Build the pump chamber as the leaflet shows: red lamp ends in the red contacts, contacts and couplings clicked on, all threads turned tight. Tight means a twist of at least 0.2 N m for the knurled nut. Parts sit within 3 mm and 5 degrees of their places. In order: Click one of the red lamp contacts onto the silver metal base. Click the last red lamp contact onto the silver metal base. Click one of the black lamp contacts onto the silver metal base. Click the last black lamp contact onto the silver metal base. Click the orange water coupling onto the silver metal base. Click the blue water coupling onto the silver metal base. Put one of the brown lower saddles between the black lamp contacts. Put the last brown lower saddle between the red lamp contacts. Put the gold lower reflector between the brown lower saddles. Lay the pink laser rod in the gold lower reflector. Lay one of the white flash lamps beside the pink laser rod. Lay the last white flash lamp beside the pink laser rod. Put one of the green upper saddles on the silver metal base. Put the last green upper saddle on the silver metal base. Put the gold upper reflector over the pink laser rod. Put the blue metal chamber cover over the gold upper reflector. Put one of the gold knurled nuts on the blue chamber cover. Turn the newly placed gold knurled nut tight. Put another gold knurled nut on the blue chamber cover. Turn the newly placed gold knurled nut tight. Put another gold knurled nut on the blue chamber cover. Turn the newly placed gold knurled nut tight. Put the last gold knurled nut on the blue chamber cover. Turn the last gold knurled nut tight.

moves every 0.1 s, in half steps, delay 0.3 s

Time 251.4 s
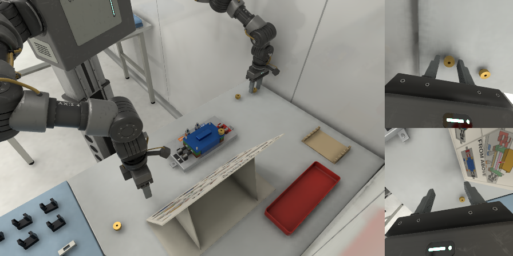C547 R455672348500600500548500412071e406572331 L571698496500600500421500438042e527596524

hold
hold
hold
hold
L498490501
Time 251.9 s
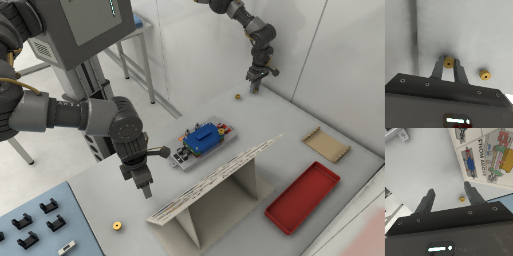C547 R455672348500600500548500412071e406572331 L571698496500600500421500438024e526596524

L496478497502498499500
L487466484500490500500
L472462467500480500500
L452466446500466500500
L438472429500454500500
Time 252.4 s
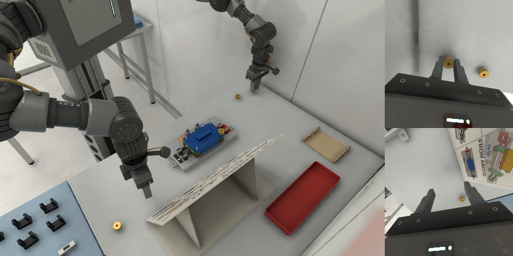C547 R455672348500600500548500412071e406572331 L570694495500600500423500436024e527593526

L431476419500448500500
L430478417501448502500
L431480419501448502500
L432482421500448500500e496502457
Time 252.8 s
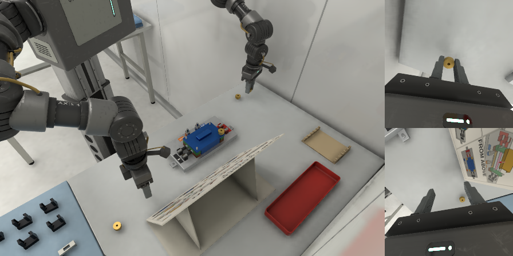C547 R455672348500600500548500412071e406572331 L558688481501600500447501415024e527591526

L432480421500448500500e496494448
L431478419498448501500e496486441
L430480421500448500500e494480436
L431478419500448500500e490476429
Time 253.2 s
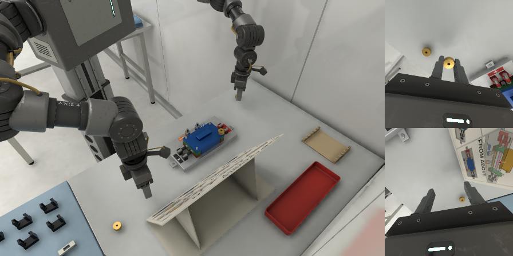C547 R455672348500600500548500412071e406571331 L543684463500600500483501402024e527592516

L431478419501446502500e484476422
L430478421501446502500e480476422
L429478420500448500500e476476423
L432482421500450500500e470480421
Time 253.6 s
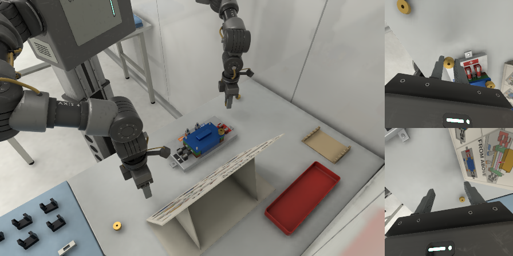C547 R455672348500600500548500412071e406572331 L528679446500600501522500402024e525587501

L444490435500458500500e471494436
L459500451500468500500e475498448
L475510473498480501500e485498472
L490512489e493498483
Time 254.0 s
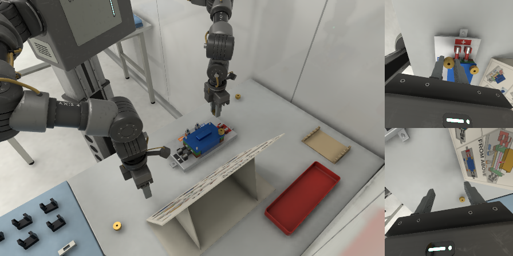C547 R455672348500600500548500412071e406571331 L515676430500600501554500416024e519584485

L499508498
L500504500500500500500
hold
hold
